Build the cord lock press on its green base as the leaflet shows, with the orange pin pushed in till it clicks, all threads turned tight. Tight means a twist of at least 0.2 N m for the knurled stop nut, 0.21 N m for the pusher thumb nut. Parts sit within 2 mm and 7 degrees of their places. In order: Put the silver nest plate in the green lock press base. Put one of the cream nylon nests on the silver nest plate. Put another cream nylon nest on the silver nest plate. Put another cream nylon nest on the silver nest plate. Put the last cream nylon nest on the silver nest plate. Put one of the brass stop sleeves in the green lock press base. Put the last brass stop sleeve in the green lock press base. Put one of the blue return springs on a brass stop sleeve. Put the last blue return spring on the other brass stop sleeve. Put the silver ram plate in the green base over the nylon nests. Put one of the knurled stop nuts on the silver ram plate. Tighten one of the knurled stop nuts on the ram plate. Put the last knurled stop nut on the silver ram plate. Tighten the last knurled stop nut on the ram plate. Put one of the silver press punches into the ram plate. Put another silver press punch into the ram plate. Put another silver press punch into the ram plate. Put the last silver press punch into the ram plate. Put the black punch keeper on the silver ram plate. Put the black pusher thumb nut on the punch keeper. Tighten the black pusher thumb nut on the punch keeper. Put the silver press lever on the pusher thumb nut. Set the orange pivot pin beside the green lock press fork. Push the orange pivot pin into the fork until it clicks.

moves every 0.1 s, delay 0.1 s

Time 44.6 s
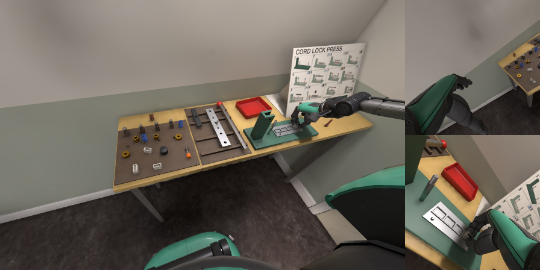C551 R612609357520598506469501595009t515534624i524559625m506558626r490542556l478541551e624523258 L395525270500600501529501404096t515512623i521394624m504394625r487393622l472396602e380524179 E482542

Rt500498500i500502500m500502500
Rt500498500i500503500m500503500
Rt500494500i500506500m500508500r500499502l500499502
Rr501497503l500499504
Rr500499506l500499503
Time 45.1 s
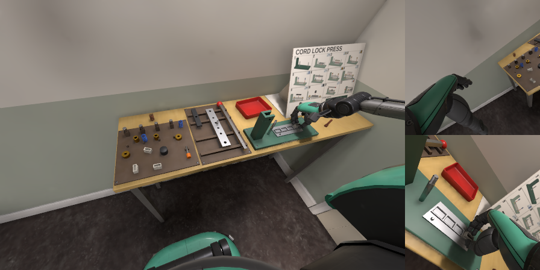C551 R612609357520598506469501595017t515531625i524563625m506562626r490542557l478541552e624523258 L395525270500600501529501404096t515512623i521394624m504394625r487393622l472396602e381524179 E482542

Rr500500504l501499505
R500497500r500500503
R500487499r500500502l501499504
R496476498r500500502l500500502
R483469494500500501500r500500502l500500501
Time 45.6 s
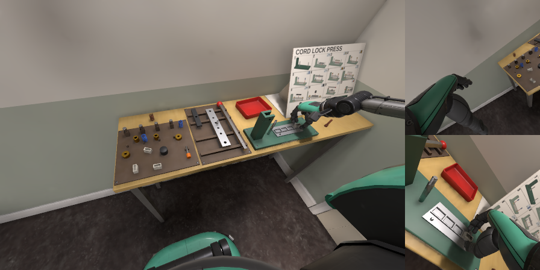C551 R612607356520598506469501595025t515527625i524566625m506567626r490540563l479539558e624522257 L395525270500600501529501404096t515512623i521394624m504394625r487393622l472396602e380524179 E482542

R469468490500500502500r500500502
R460469487e501494489
R456471486499501502500
R455471486
R455472486499501502500
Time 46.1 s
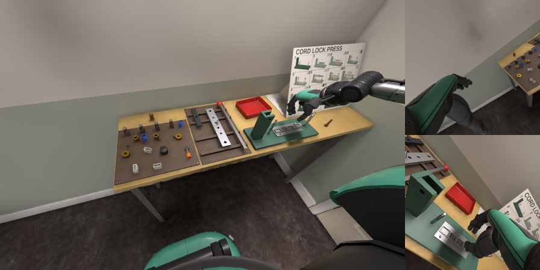C551 R596591352518598506470500595025t515527625i524566625m506567626r490540566l478539559e625517251 L395525270500600501529501404096t515512623i521394624m504394625r487393622l472396602e381524179 E482542

R454473486
R452475485499500502500
R450482484498501502500
R449489484498501503500
R448497484499501503500
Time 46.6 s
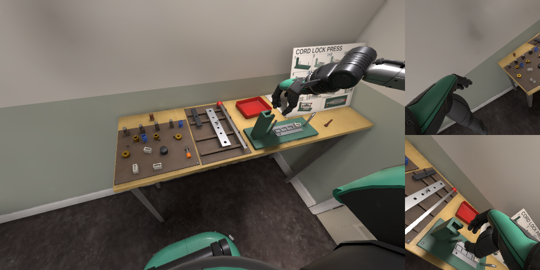C551 R572578344515599504472500596025t515527625i524566625m506567626r490540566l478539559e625518253 L395525270500600501529501404096t515512623i521394624m504394625r487393622l472396602e380524179 E482542

R448503484499501502500
R448509484499501502500
R449512484
R449514484499500502500
R449514484499501502500e475535539
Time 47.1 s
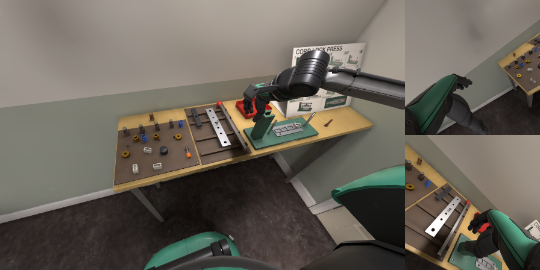C551 R544580336511599503473500596025t515527625i524566625m506567626r490540566l478539559e621531269 L395525270500600501529501404096t515512623i521394624m504394625r487393622l472396602e380524179 E482542

R449515483499501502500e470534538
R449514483500501502500e465534536
R450515481500501502500e461534532
R450514480500501502500e458532529
R450514480499501502500
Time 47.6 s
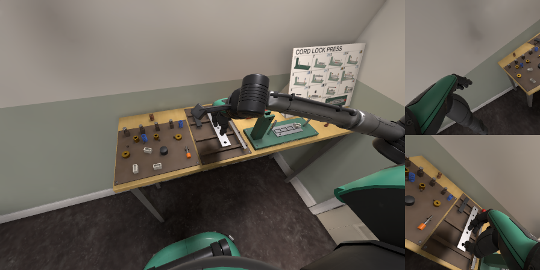C551 R518588328507600502475500597025t515527625i524566625m506567626r490540566l478539559e605550289 L395525270500600501529501404096t515512623i521394624m504394625r487393622l472396602e381524179 E482542

R450514479499500502500
R451514479500500502500
R451514479500501502500
R451514479499501502500e450518510
R451514479499501502500e450515506
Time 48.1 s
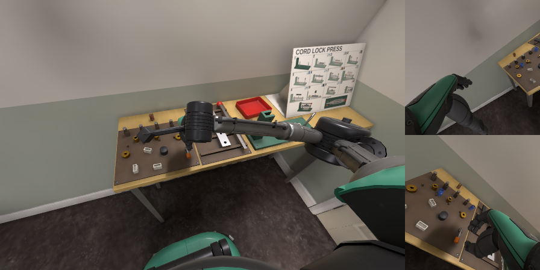C551 R491595317504600501477500597025t515527625i524566625m506567626r490540566l478539559e579564299 L395525270500600501529501404096t515512623i521394624m504394625r487393622l472396602e381524179 E482542

R453515480500501502500e452514502
R458516482500501502500e458513498
R470518488500500502500e473510496
R483518493
R494515497
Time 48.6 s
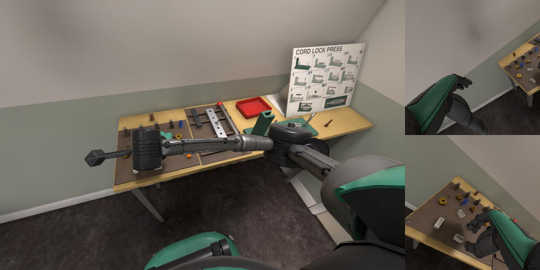C551 R469604308501600500478501598025t515527625i524566625m506567626r490540566l478539559e557571301 L395525270500600501529501404096t515512623i521394624m504394625r487393622l472396602e381524179 E482542

R498509499500500501500
R500504500
hold
R501500500
hold
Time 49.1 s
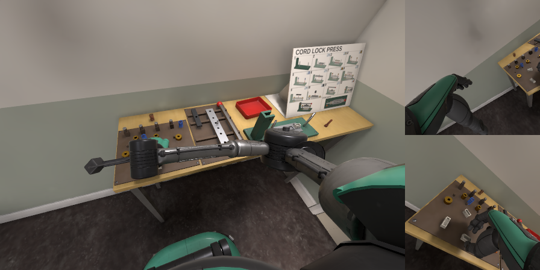C551 R467608308500600500478500598025t515527625i524566625m506567626r490540566l478539559e556573299 L395525270500600501529501404096t515512623i521394624m504394625r487393622l472396602e381524179 E482542

R500500500
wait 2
R501503500500501500500
R502507500500502501500
R502509500500502501500
R501509500
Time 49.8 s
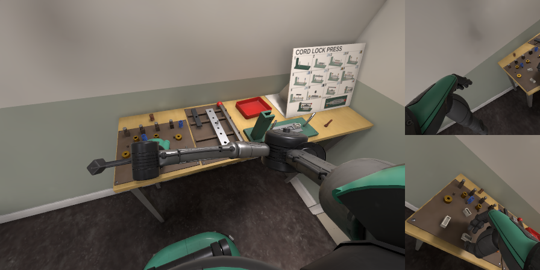C551 R467610308499600500480500598025t515527625i524566625m506567626r490540566l478539559e556573299 L395525270500600501529501404096t515512623i521394624m504394625r487393622l472396602e381524179 E482542

R500507500
R500504500
R500502500
hold
hold
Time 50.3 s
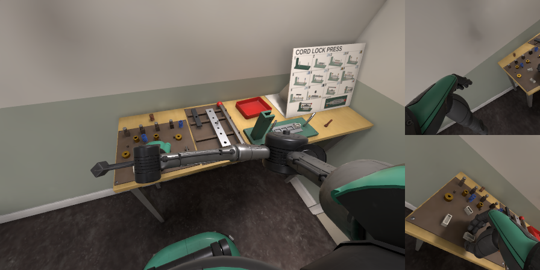C551 R467613308499600500480500598025t515527625i524566625m506567626r490540566l478539559e557575298 L395525270500600501529501404096t515512623i521394624m504394625r487393622l472396602e381524179 E482542

hold
Rt500506500i500496500m500494500
hold
Rt500505500i500495500m500494500
Rt500505500i500495500m500494500
Rt500505500i500495500m500494500
Rt499505500i500495500m500494500
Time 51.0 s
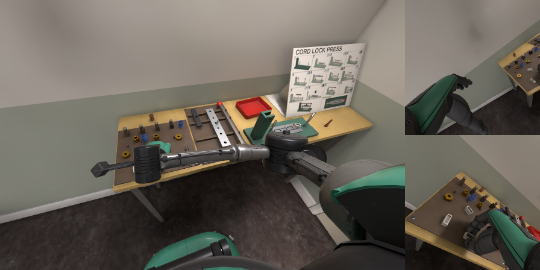C551 R467613308499600500480500598012t516533625i524561625m506559626r490540566l478539559e557575298 L395525270500600501529501404096t515512623i521394624m504394625r487393622l472396602e381524179 E482542

Rt500503499i500499500m500498499
Rt500508497i499498499m500497497r500500499
Rt501512495i499497498m499495496r500500497l501500497
Rt501513496i499495498m499493497
R501494500r500500497
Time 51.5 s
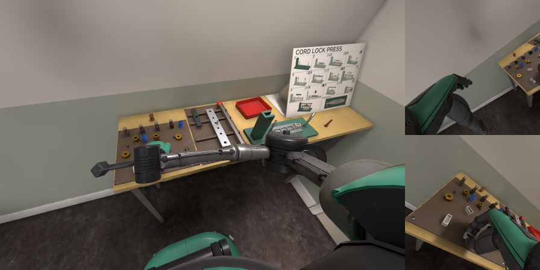C551 R467613308499600500480500598008t516535624i524559625m506558625r490540564l479539559e557575298 L395525270500600501529501404096t515512623i521394624m504394625r487393622l472396602e381524179 E482542

R501485501i499494498r500500497l501501497
R508478506
R520476516r500500497l500500498e519487508
R532479525r500501497l500500498e533483507
R538481530500499500500e541483504
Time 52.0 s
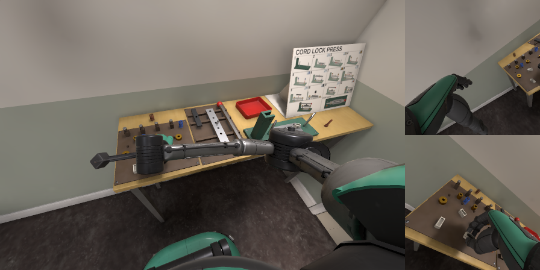C551 R471605311499600500480500598007t516536624i524559625m506557626r490540560l479540554e561572300 L395525270500600501529501404096t515512623i521394624m504394625r487393622l472396602e381524179 E482542

R541483531e544483499
R542484532t500511496r500501498l500501499e545482496
R542483532e543479493
R543483531500499499500
R544483528r499501499l500501499
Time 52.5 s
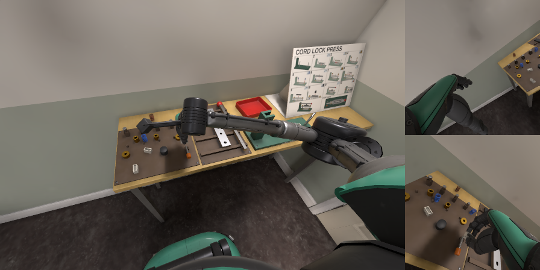C551 R492597326499600500479500598007t516536624i524559625m506557626r490542557l479541552e583562299 L395525270500600501529501404096t515512623i521394624m504394625r487393622l472396602e381524179 E482542

R546483525
R548483521
R549483518500499500500
R550483516
R550482515
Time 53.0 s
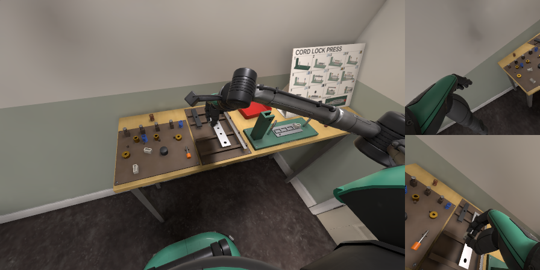C551 R517588339500600500478500598007t515535624i524558625m506557626r490542556l478542551e604550289 L395525270500600501529501404096t515512623i521394624m504394625r487393622l472396602e381524179 E482542

R551482514
R551483513500499500500
R551483511
R552484510
R553487509
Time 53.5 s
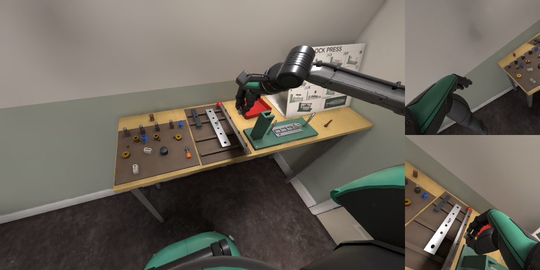C551 R543579345500600500476500597007t515535624i524558625m506557626r490542556l478542551e619534272 L395525270500600501529501404096t515512623i521394624m504394625r487393622l472396602e381524179 E482542

R553492508500499500500e512473465
R553500508
R552508509500499500500
R550518508
R548524508
